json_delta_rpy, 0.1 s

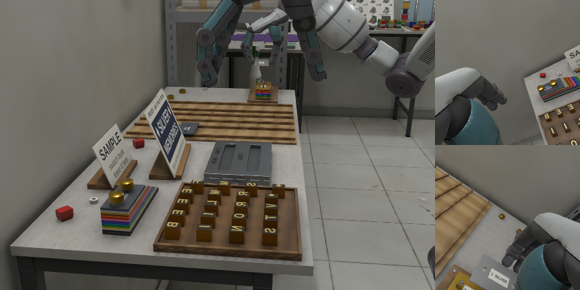R 645 -531 136, 3 0 -100, 100 3 3, 45, tips 21 24 154, 30 89 155, 5 90 154. L 580 469 291, 0 0 -100, -98 -20 0, 119, tips 22 14 152, 30 -130 154, 6 -130 154. Base. Camera 545 1114 415, 14 -93 -34, -99 -15 0

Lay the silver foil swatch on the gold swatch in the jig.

{"right": {"position": {"x": -3.5, "y": 5.2, "z": -7.9}, "grip": 0.25}}
